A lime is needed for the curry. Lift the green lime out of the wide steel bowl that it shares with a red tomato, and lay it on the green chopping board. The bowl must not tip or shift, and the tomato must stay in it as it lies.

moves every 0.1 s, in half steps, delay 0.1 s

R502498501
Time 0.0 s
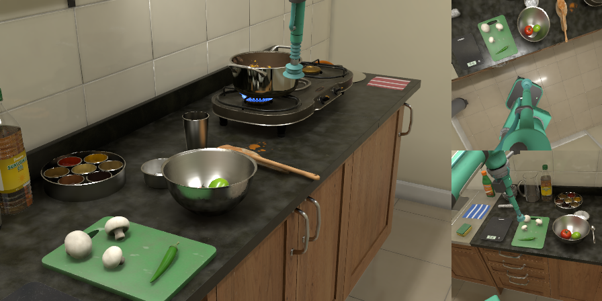C523 R527558464497599516564490576040e605508399

R496506513502498501500
R490518533504494501500
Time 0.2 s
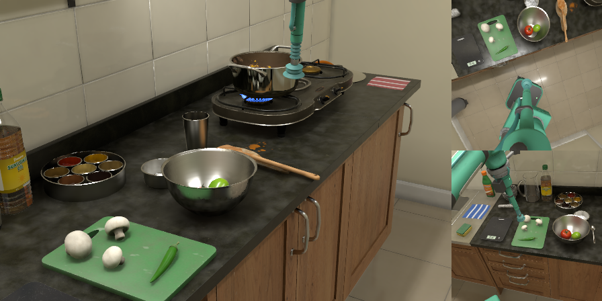C523 R527558464497599516564489576040e605508399

R482534553506488500500
R474550572513482500500
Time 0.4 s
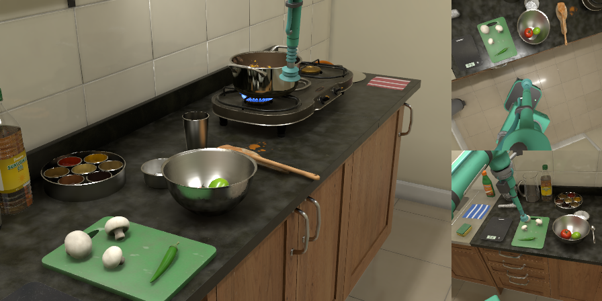C523 R525562471496598518560487579040e603509401

R471562581516476501500
R473564582518472501500
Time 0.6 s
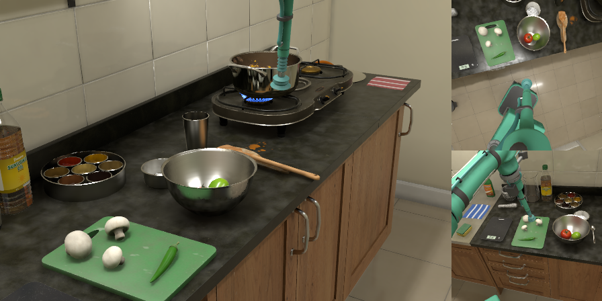C523 R522568477496597522555484582040e601510402

R474566580521470500500
R475566576523470501500
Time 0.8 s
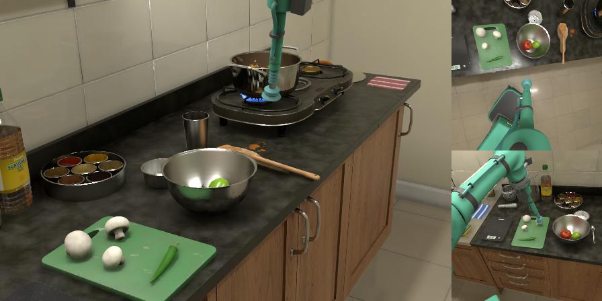C523 R519575486493596528546478586040e599512404

R476566572522470502500
R477566568522468502500
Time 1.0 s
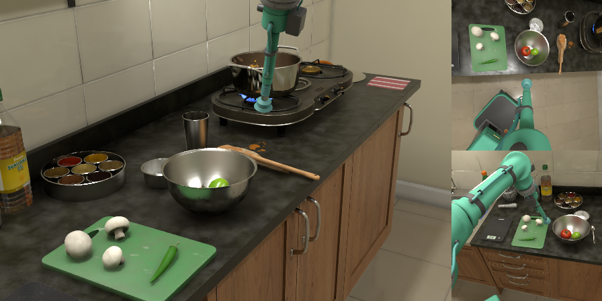C523 R516583495489593534536471589040e598515406

R477570568522468502500e495520509
R475572568522470502500e490518514
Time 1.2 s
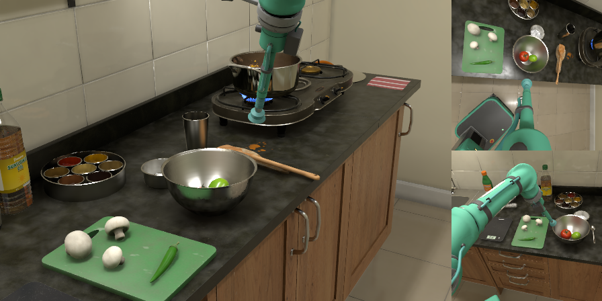C523 R514590502484590540525465590040e597518407

R475576568521472500500
R474580567520472502500
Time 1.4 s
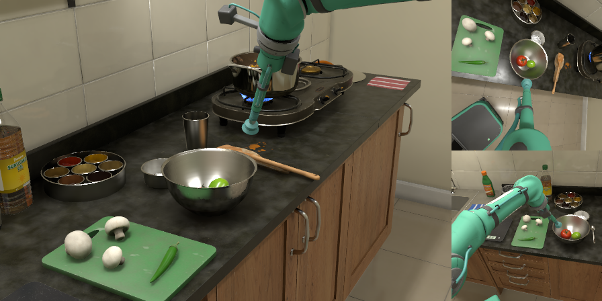C523 R511599510480587545515458589040e596519409

R472580565518476503500
R473582563514480502500
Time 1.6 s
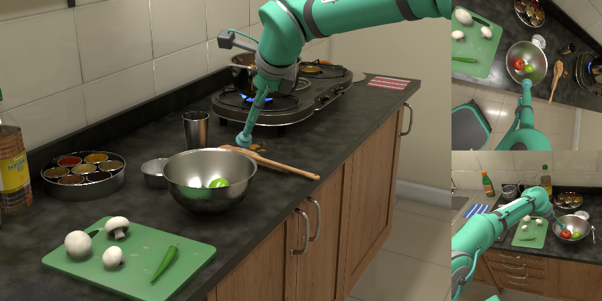C523 R508608517475584548506452588040e593523412

R476572553510488501500
R482556539
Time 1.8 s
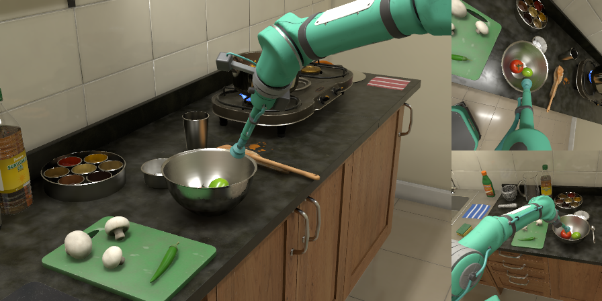C523 R505617524472582549500448586040e590526417

R489530522
R497512510
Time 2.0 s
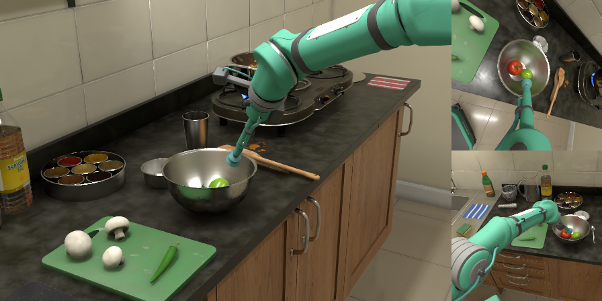C523 R503623527471582550500448585040e586529421

hold
hold
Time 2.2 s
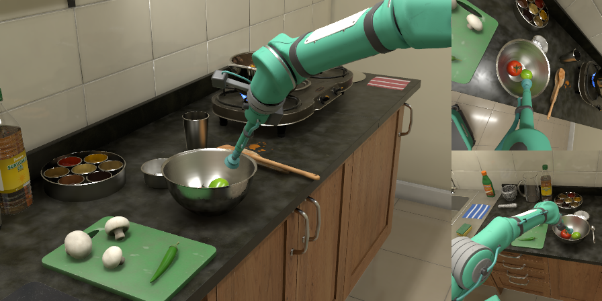C523 R502623528471581551500447585040e585530422

hold
hold
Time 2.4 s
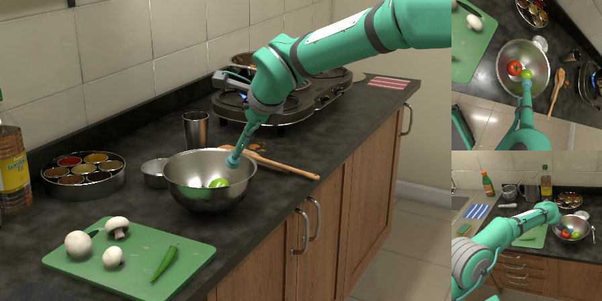C523 R502623528471581551500447585040e585530422

hold
R502496499
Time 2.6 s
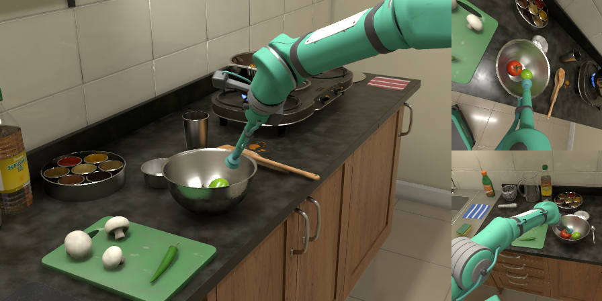C523 R502623528471581551500447585040e586530422

hold
hold
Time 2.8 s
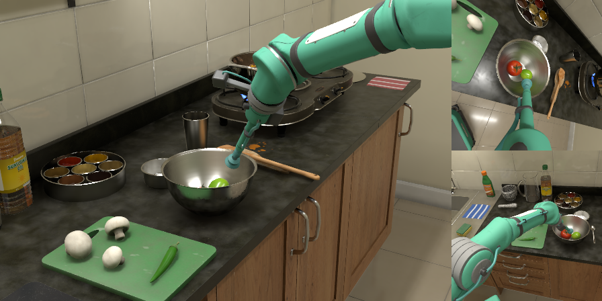C523 R502623528471581551500447585040e586530422

R501500502
R497516511
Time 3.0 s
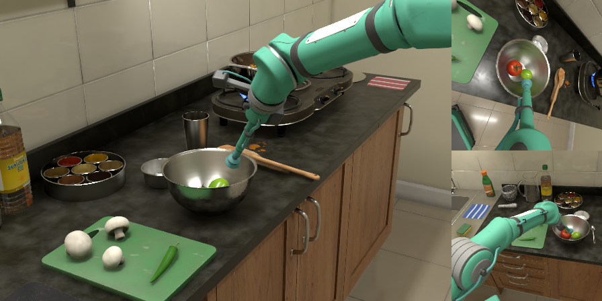C523 R502623528471581551500447585040e586530421

R492534520500498500460
R484556533
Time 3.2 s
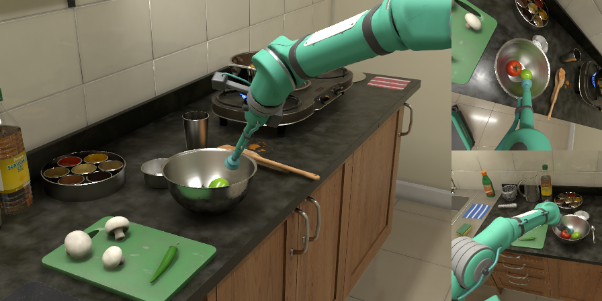C523 R502626530471581551500447585040e585531423

R477564541
R481558536
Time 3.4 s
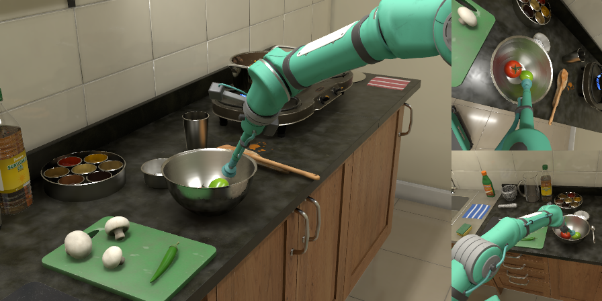C523 R500632534471582550499447585040e582533427

R486540527
R490524518
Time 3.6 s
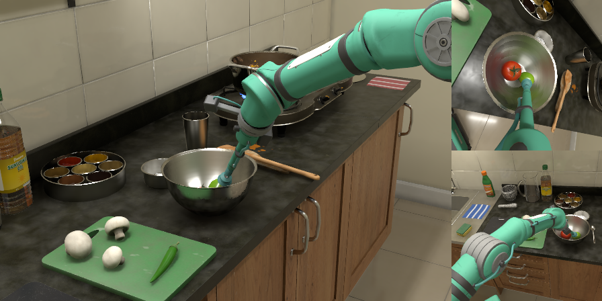C523 R497639538471582550499447585000e578537431

R495518511
R498508506
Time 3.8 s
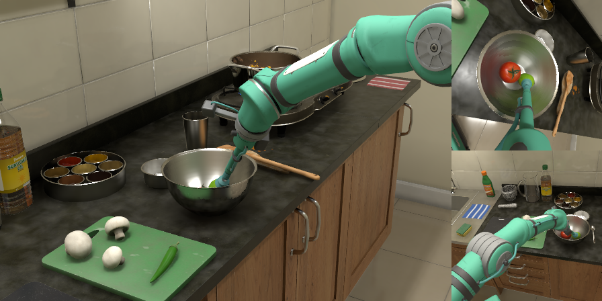C523 R496641539471581550499447585000e576539434

hold
hold
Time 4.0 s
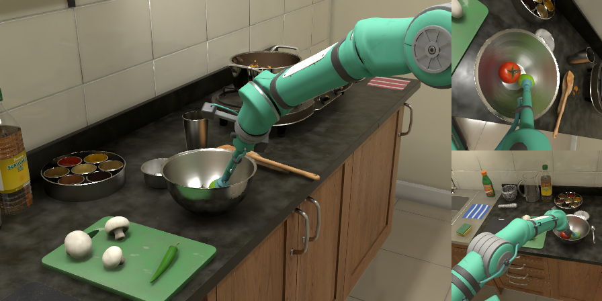C523 R496642539471581550499447585000e576540435

hold
hold
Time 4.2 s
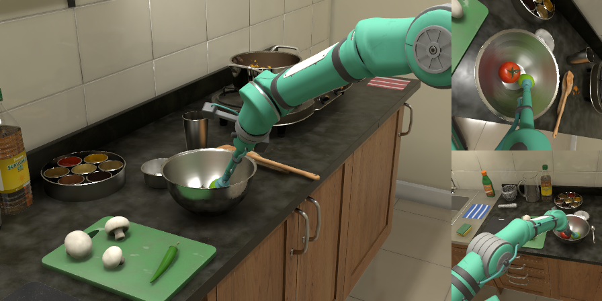C523 R496642539470581551499447585000e576540435

hold
R499500504
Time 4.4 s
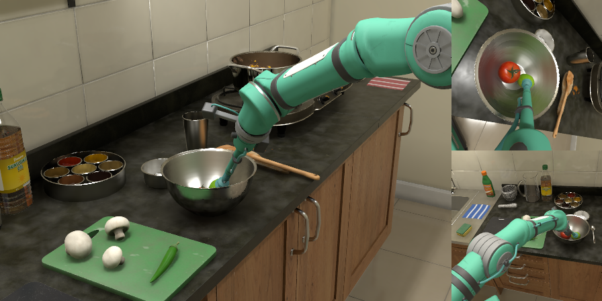C523 R496642539470581551499447585000e576540435

R498502506
hold
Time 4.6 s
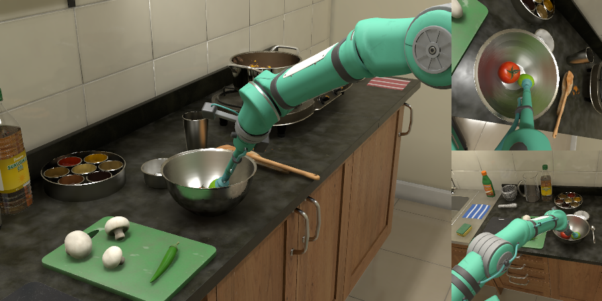C523 R496642540470581550499447585000e575540435

hold
R503490505
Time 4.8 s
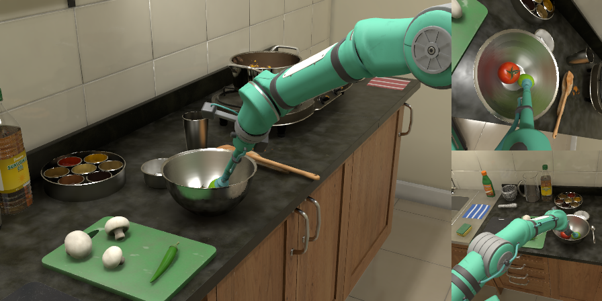C523 R496642540470581550499447585000e575541435

R504472507
R502442509
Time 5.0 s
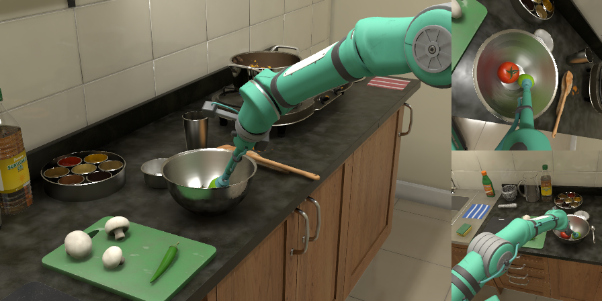C523 R497639541470581551499447585000e576539435

R501418504
R496404493
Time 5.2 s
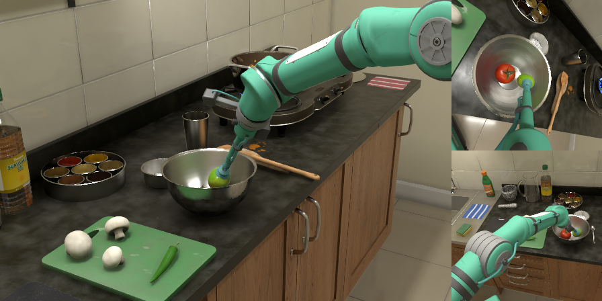C523 R497630541470581551499447585000e577536433

R487404481
R482424476
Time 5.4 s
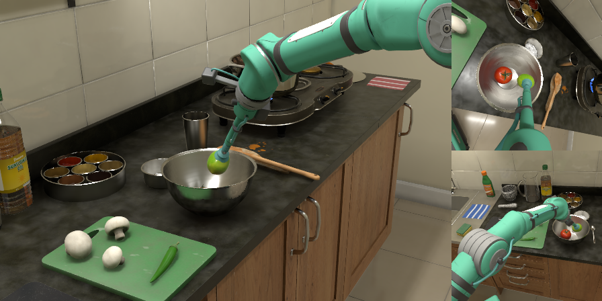C523 R496622540470581551499447585000e578533432

R484450476
R489476486
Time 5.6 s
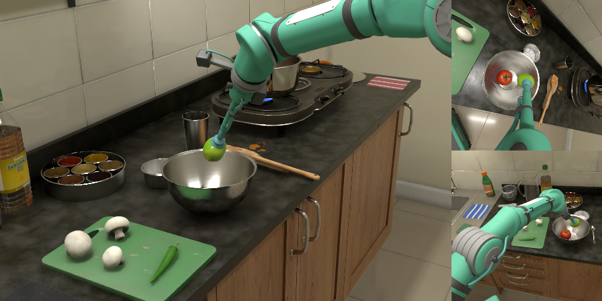C523 R494613536470581551499447585000e579529429

hold
hold
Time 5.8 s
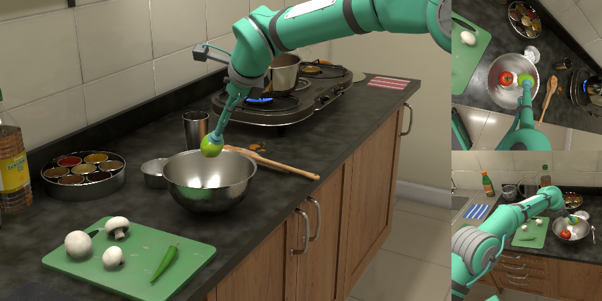C523 R493613535471581551499447585000e579529428

hold
R486496483498502501500
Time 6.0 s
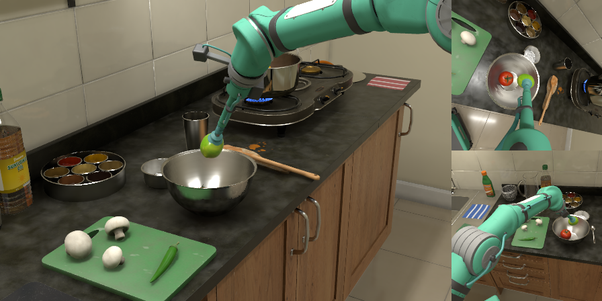C523 R493613535470581550499447585000e579529428

R474492463494502505500
R458492439492504506500
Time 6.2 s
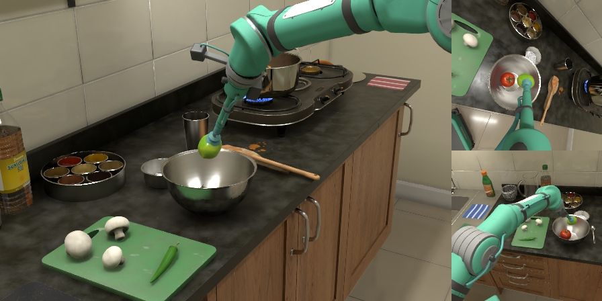C523 R491612533470581550500448585000e579528428

R448498422485506508500
R442504414480506511500
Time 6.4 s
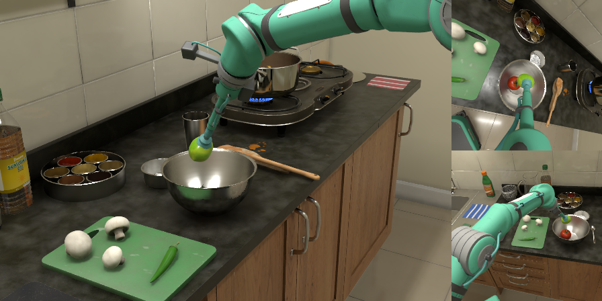C523 R486611525469582547503451587000e579528425

R444508416480506513500
R444518416480508513500
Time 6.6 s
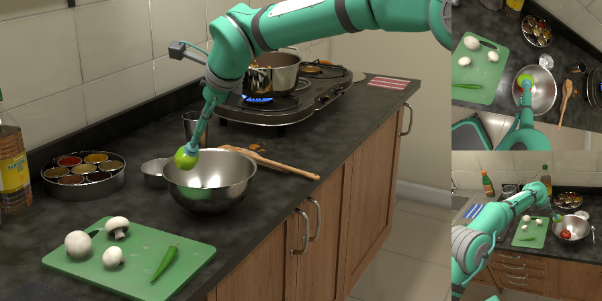C523 R480612515466584542508458590000e578527423

R446530417480508513500
R448544424480506513500
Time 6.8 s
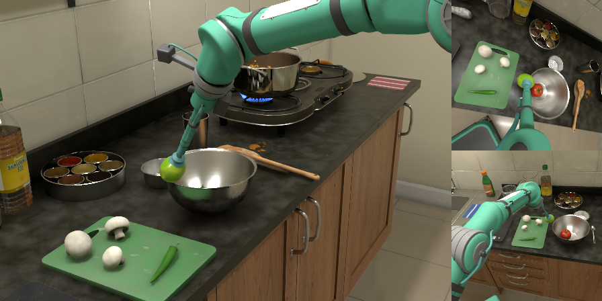C523 R474614506464586537513465593000e576527422

R454556432480506511500
R462574445484506510500
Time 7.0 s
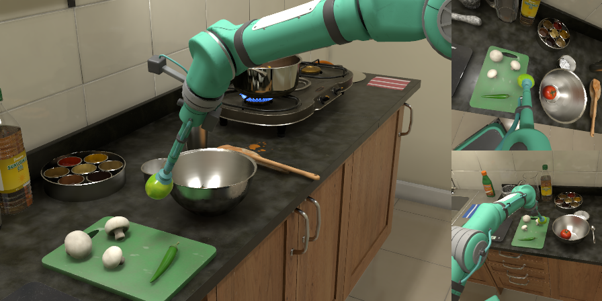C523 R469620497461587531517473595000e575528421

R472584460489504509500
R484574478492502506500
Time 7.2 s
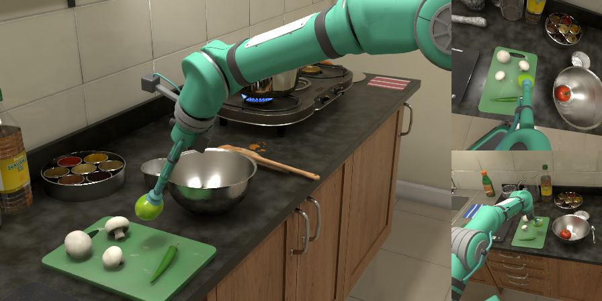C523 R465629491459587528520479596000e573531421

R492554491
R498536499
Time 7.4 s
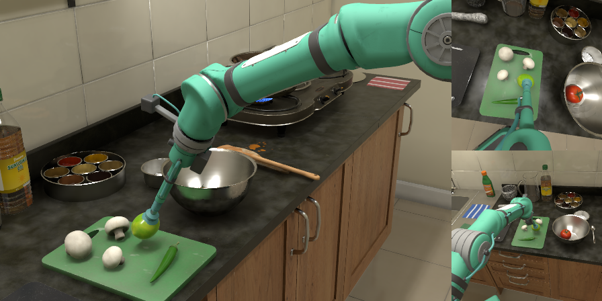C523 R463636490458587526521481596000e571534421

R500524500
R499510502
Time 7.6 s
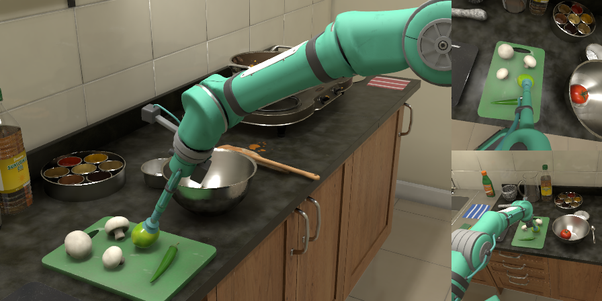C523 R464640489458587526521482596000e570535422

hold
hold
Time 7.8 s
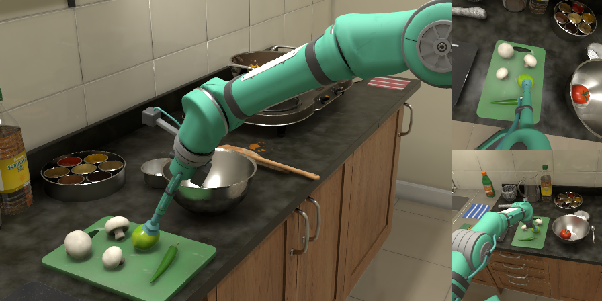C523 R463640489458587526521481596000e570536422

R499500502500500500530
hold
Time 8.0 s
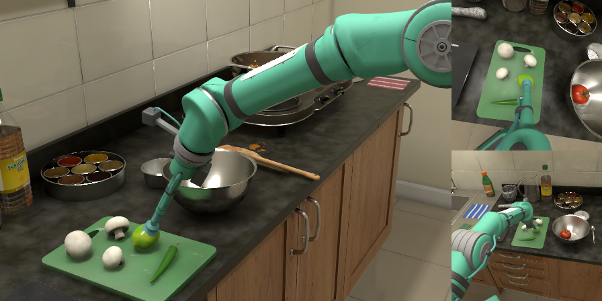C523 R464640489458587526521481596000e570536422

hold
hold
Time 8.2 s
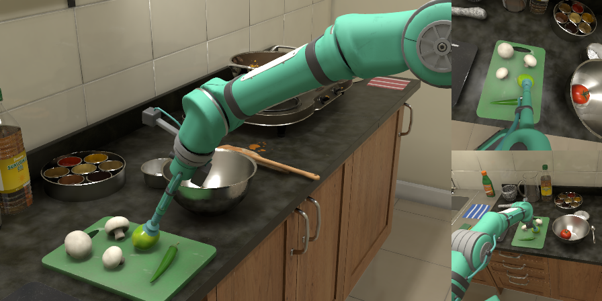C523 R464640489458587526521481596000e570536422

hold
hold
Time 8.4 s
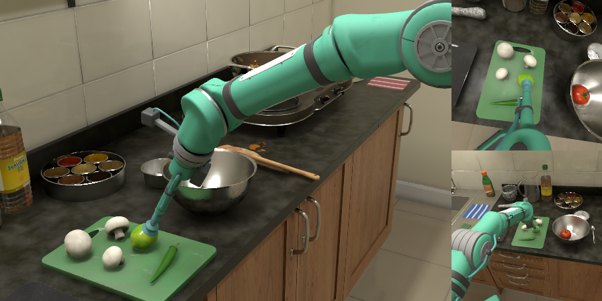C523 R463641489458587526521482596040e570536422

hold
hold
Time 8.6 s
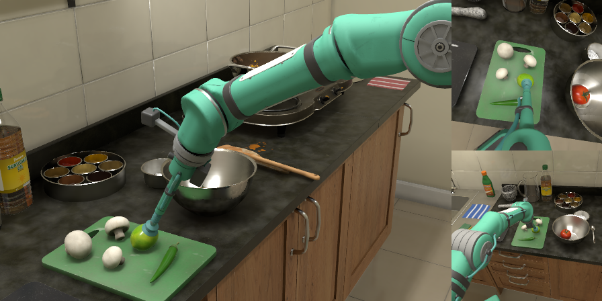C523 R463641489458587526521481596040e570536422

hold
R502496499
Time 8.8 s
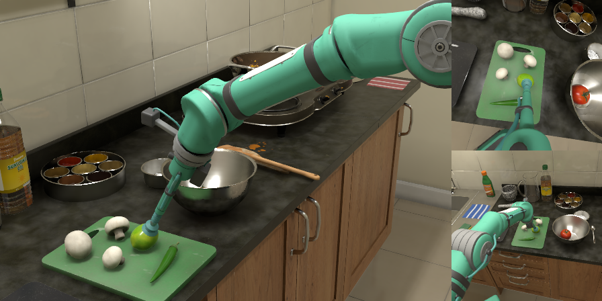C523 R463641489458587526521481596040e570536422

R505490497
R510476495
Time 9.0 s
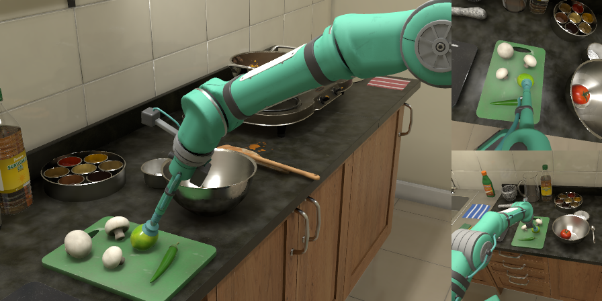C523 R463640489458587526521481596040e570536422

R517458491
R525432487
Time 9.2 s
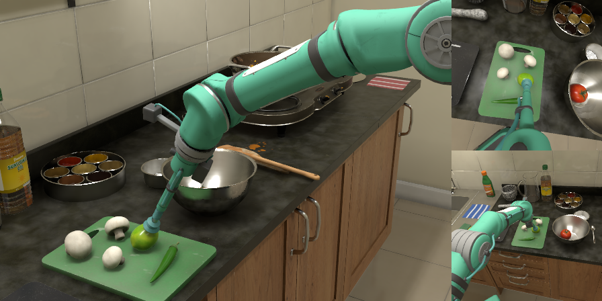C523 R465637488458587526521481596040e571535421

R528412483
R528402483501500498500
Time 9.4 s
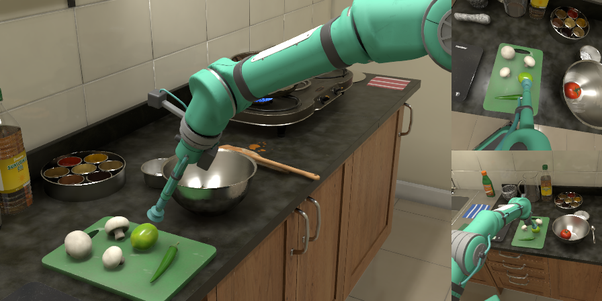C523 R467629487457586526521481596040e575531419

R525408485
R520424489
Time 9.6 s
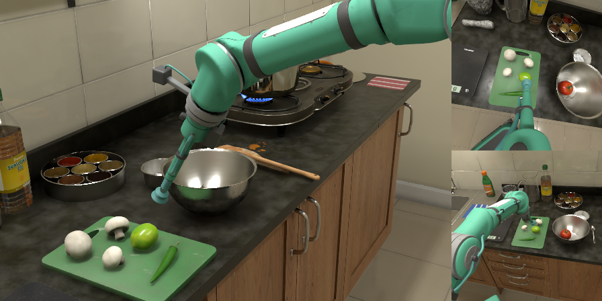C523 R470618485457586527521481596040e580527416

R514448494
R507474496
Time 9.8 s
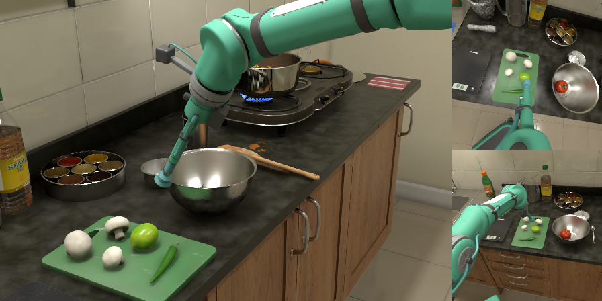C523 R472611484458587527521481596040e583523413

R502490499
hold
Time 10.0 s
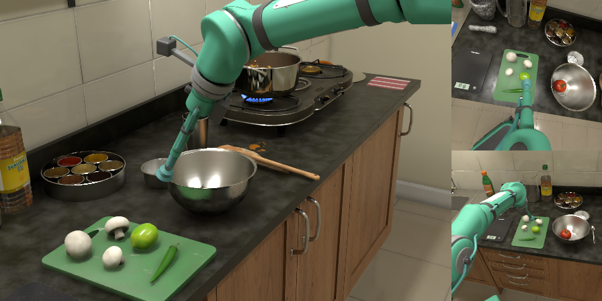C523 R473609484458587526520481596040e584522413

hold
hold
